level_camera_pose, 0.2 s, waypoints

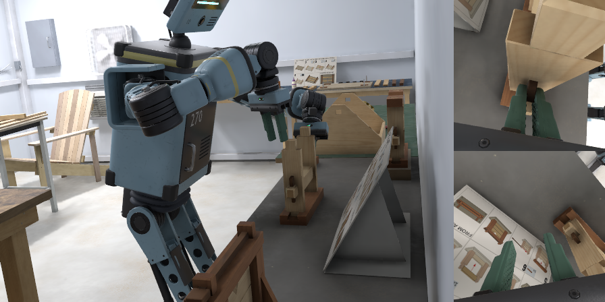R 106 264 1318, 14 99 4, -59 6 81, 36. L 236 422 1696, -21 82 -54, -94 -1 35, 9. Base. Camera 561, -2 22 98, 100 9 0
R526566579514599504441506581036 L559605674479582446406499535009 B500500500

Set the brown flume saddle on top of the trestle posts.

L559605674479582446406499535000
